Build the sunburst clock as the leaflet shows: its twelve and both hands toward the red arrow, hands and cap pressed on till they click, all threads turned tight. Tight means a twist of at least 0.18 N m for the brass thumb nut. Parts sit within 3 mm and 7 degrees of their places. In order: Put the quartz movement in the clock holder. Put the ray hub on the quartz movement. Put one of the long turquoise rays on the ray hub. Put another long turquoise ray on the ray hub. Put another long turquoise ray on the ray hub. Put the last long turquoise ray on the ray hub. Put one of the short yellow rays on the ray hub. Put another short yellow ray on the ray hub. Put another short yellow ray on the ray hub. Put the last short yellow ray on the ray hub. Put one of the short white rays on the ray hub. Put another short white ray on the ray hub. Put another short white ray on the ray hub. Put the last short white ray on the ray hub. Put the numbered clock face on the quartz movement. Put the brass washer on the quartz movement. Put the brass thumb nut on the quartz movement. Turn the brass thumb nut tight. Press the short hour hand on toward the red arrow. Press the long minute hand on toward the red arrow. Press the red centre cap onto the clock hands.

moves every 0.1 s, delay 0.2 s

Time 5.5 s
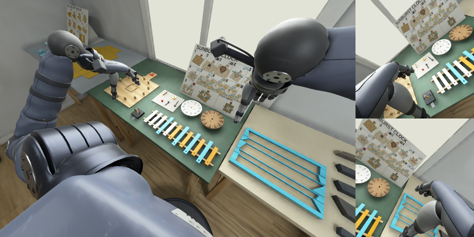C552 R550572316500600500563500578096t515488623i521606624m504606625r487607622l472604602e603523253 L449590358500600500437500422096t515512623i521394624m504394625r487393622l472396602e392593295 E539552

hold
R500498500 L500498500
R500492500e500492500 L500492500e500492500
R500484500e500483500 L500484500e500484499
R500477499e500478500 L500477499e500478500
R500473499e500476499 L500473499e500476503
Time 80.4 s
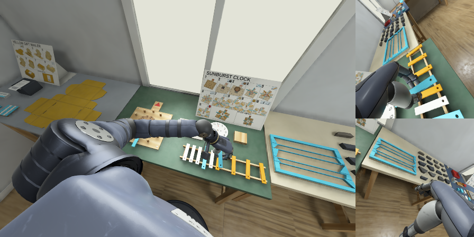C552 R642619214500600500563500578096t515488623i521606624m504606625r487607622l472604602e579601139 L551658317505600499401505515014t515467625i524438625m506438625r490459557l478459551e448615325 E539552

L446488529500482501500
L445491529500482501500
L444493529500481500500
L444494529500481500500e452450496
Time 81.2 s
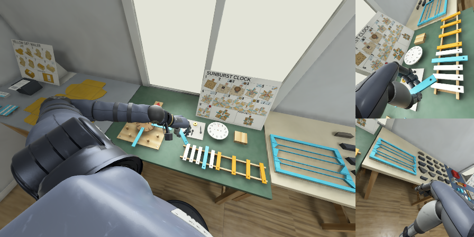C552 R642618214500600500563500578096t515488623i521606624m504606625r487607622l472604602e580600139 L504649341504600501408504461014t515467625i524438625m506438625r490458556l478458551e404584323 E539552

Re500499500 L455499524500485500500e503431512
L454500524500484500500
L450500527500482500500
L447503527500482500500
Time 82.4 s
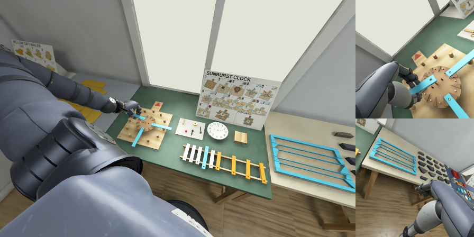C552 R642619214500600500563500578096t515488623i521606624m504606625r487607622l472604602e579600139 L437655377502600505462505408014t515467625i524438625m506438625r490458556l478458551e396541320 E539552

L490522506501496501500
L498514500
L501505499
hold
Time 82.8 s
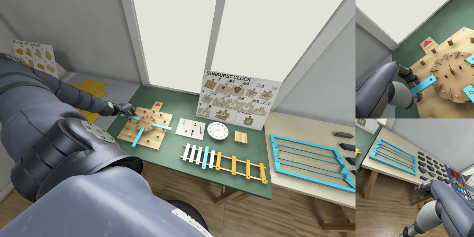C552 R642619214500600500563500578096t515488623i521606624m504606625r487607622l472604602e580600139 L428665381502600505472505404014t516467625i524438626m506438625r490457556l478458551e396549322 E539552

hold
L499504499500501500500
L499508498
L499509498500501500500
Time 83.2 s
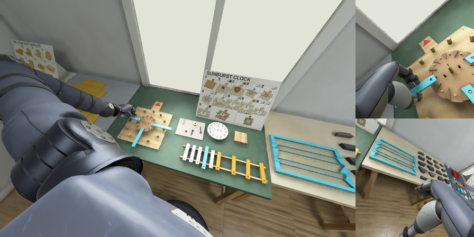C552 R642619214500600500563500578096t515488623i521606624m504606625r487607622l472604602e580600139 L428665381501600505472505404014t516467625i524438626m506438625r490457556l478458551e396551322 E539552

L500507500
hold
hold
hold
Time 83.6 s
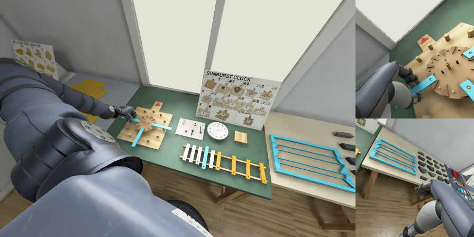C552 R642619214500600500563500578096t515488623i521606624m504606625r487607622l472604602e580600139 L428669381501600505470505405014t516467625i524438626m506438625r490457556l478458551e397553323 E539552

hold
Lt500496499i500502499m500502500
Lt500499500i500500501m500500501
Lt500502500i500498500m500498500
Lt500503500i500497500m500497499
Lt500504500i500496499m500496499
hold
Lt500503500i500499500m500499501r500501502l500501504
Lr500502506l500501503
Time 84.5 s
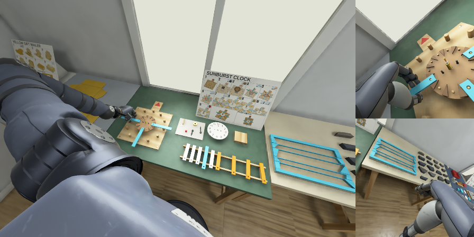C552 R642619214500600500563500578096t515488623i521606624m504606625r487607622l472604602e580600139 L428669381501600505470505405020t515470625i524435626m506435625r490457556l478458551e397553323 E539552

Lr500501504l501502506
Lr500501503l500501503
Lr500502503
Lr500502504l500500502
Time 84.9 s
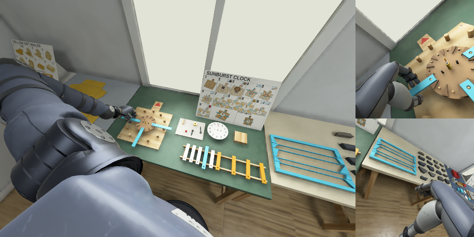C552 R642619214500600500563500578096t515488623i521606624m504606625r487607622l472604602e580600139 L428669381501600505470505405024t515473625i524434626m506434625r490459561l478460554e397553323 E539552

hold
L500494499t500495499i500502499m500502499r500499503l501501503
L502483498500501500500t500491498i500504499m500504499r500499499l501500500
L510474490500505500500t500497499i500502499m500501499r500499501l500500501
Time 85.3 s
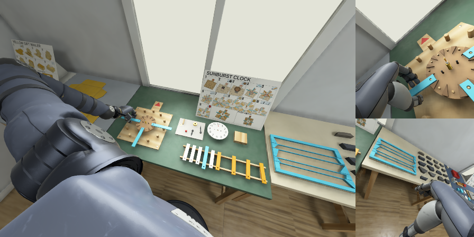C552 R642619214500600500563500578096t515488623i521606624m504606625r487607622l472604602e580600139 L428669381501600505470505405024t515473625i524434626m506434626r490461564l478460557e397553323 E539552

L523470476500511500500t500495499i500502500m500502500r500500499l500500499
L534473464499517500500t500504501i500499501m500499501r500500501l500500501
L540480458499520500500
L544486456499521500500
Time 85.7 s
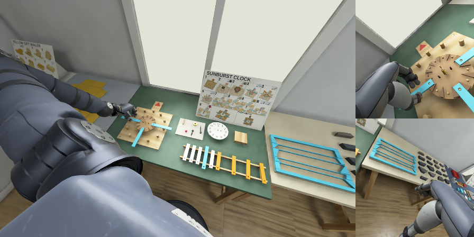C552 R642619214500600500563500578096t515488623i521606624m504606625r487607622l472604602e580600139 L433659376502600505463505407016t515467623i524437625m506436625r490460565l478461558e395545320 E539552

L546490457499522500500
L548493459499522500500
L549494460499522500500e508502511
L551496462499523500500e510508515
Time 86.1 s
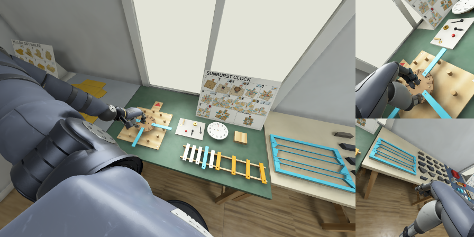C552 R642619214500600500563500578096t515488623i521606624m504606625r487607622l472604602e580600139 L451652358502600504437504423020t515470624i524436626m506436626r490460566l479461559e395538319 E539552

L553497464499523500500
L549498470500520499500
L540500478500516499500
L534501484500514499500
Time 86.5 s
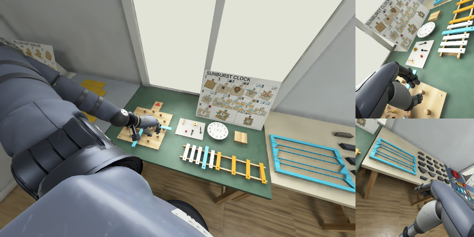C552 R642619214500600500563500578096t515488623i521606624m504606625r487607622l472604602e579600139 L472650341502600502415503447020t515470624i524436626m506436626r490460566l479461559e399542324 E539552

L531501485500513500500
L531500487500512500500
L532501487500512499500
L534502487500513499500
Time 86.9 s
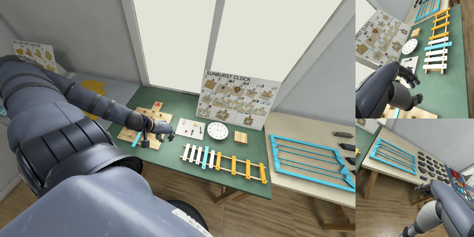C552 R642619214500600500563500578096t515488623i521606624m504606625r487607622l472604602e580600139 L488651333503600501406503467020t515470624i524436626m506436626r490460566l479461559e399555326 E539552

L538503487500515500500
L548505485500518500500
L557508483500521499500
L561510483500522499500
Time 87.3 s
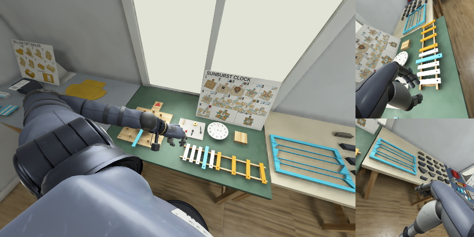C552 R642619214500600500563500578096t515488623i521606624m504606625r487607622l472604602e580600139 L502652327504600500401504485020t515470624i524436626m506436626r490460566l479461559e401579322 E539552

L558514485500521499500
L551519488500518499500
L539523491500514499500
L521522495
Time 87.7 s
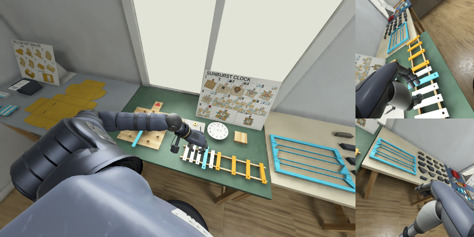C552 R642619214500600500563500578096t515488623i521606624m504606625r487607622l472604602e579600139 L527656320504600499401504516020t515470624i524436626m506436626r490460566l479461559e422603325 E539552

L506518498501502499500
L499510500
hold
hold
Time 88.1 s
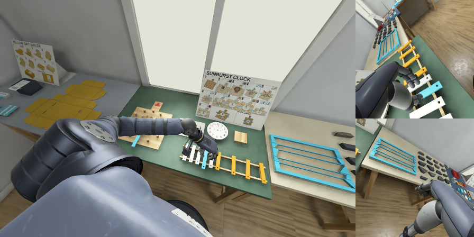C552 R641619214500600500563500578096t515488623i521606624m504606625r487607622l472604602e579600139 L538665317505600498404505529020t515470624i524436626m506436626r490460566l479461559e434611325 E539552

hold
L500509501
L500517501
L499518500
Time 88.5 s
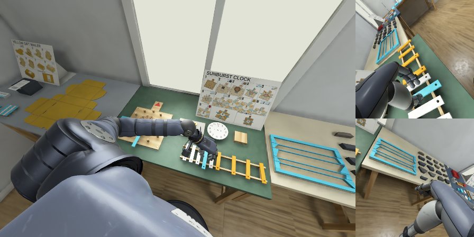C552 R642619214500600500563500578096t515488623i521606624m504606625r487607622l472604602e579600139 L538666318505600499404505529020t515470624i524436626m506436626r490460566l479461559e434611324 E539552

L499514500
L499508500
hold
hold
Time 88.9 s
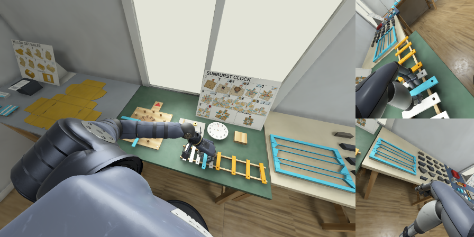C552 R642619214500600500563500578096t515488623i521606624m504606625r487607622l472604602e579600139 L537672318505600499404505529020t515470624i524436626m506436626r490460566l479461559e435613323 E539552

hold
Lt500495500i500506500m500505500
hold
Lt500495500i500506500m500506500
Lt500497499i500502499m500501499
